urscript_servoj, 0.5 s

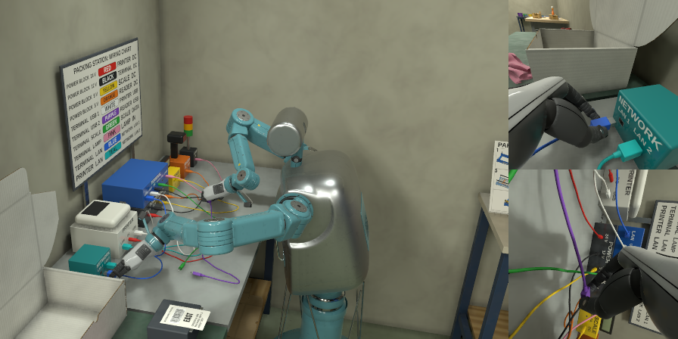R joints 133 7 -109 130 59 -105 73, 479 -83 77, 39 -66 -64, 86 50 0, 5, tips 15 33 124, 15 60 126, 7 45 65. L joints 129 57 -126 112 -141 84 -10, 639 407 42, 71 1 -71, 1 -100 -1, 3, tips 16 -35 125, 15 -61 125, 6 -45 63. Torso joints 139. Base. Camera -3 1637 974, 16 -90 -40, -98 -19 4
servoj([2.3200, 0.1232, -1.9020, 2.2734, 1.0338, -1.8407, 1.2746]) # right
rq_move(243) # right
set_thumb([0.015, 0.033, 0.124]) # right
set_index([0.015, 0.060, 0.126]) # right
set_middle([0.007, 0.045, 0.065]) # right
servoj([2.2459, 1.0000, -2.2060, 1.9513, -2.4678, 1.4745, -0.1779]) # left
rq_move(246) # left
set_thumb([0.016, -0.035, 0.125]) # left
set_index([0.015, -0.061, 0.125]) # left
set_middle([0.006, -0.045, 0.063]) # left
set_torso([0.139])
set_base([0.000, 0.000, 0.0000])

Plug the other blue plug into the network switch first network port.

servoj([2.3191, 0.1223, -1.9030, 2.2726, 1.0336, -1.8408, 1.2749]) # right
rq_move(255) # right
set_thumb([0.016, 0.040, 0.123]) # right
set_index([0.016, 0.052, 0.124]) # right
servoj([2.2382, 0.9956, -2.2067, 1.9440, -2.4722, 1.4682, -0.1720]) # left
rq_move(255) # left
set_thumb([0.017, -0.040, 0.123]) # left
set_index([0.016, -0.055, 0.123]) # left
set_middle([0.006, -0.045, 0.064]) # left
